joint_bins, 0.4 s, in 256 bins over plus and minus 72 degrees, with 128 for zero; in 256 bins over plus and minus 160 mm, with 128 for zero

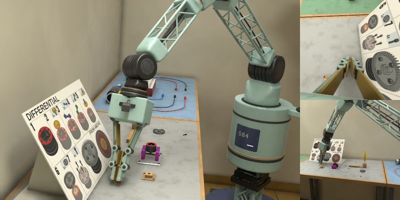R joints 2 52 80 17 29 -37, 1069 17 35, 35 14 -93, 36 -93 0, 6. Torso joints 50. Base. Camera 1839 758 584, -74 -61 -28, -65 76 7

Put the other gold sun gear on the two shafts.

128 125 129 127 130 129 0 128 128 128 128
